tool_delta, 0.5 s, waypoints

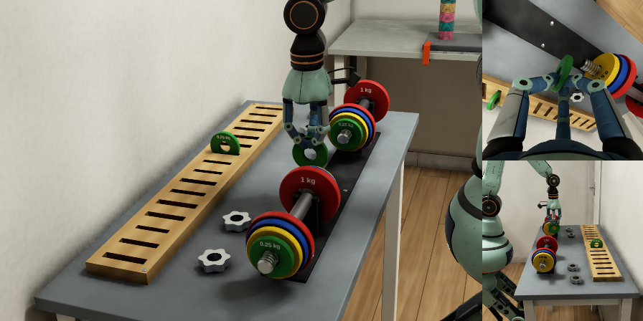R 100 499 1146, 0 100 -1, -37 -1 -93, 3, tips 0 -15 145, 6 5 143, -4 5 144. Base. Camera 635, -3 42 91, 100 6 0

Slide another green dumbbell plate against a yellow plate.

R528523528500500501523t500527483i473483475m528482473 B500500500
